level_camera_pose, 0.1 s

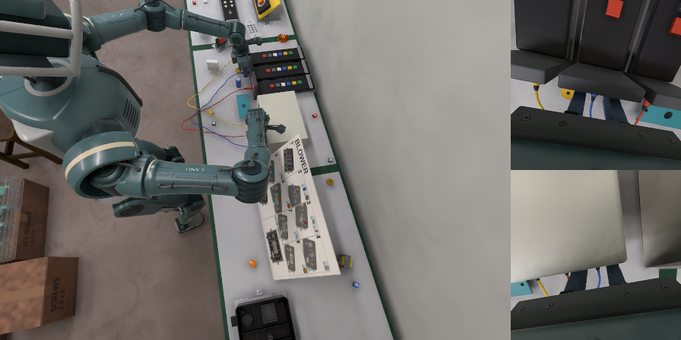R 51 900 450, 13 99 3, 19 1 -98, 28. L -17 900 825, 14 99 4, 17 1 -98, 28. Base. Camera 948, 3 94 35, 100 -3 0
R513725363513599503519501402028 L496725456514599504517501402028 B500500500

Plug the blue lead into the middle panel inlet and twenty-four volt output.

hold
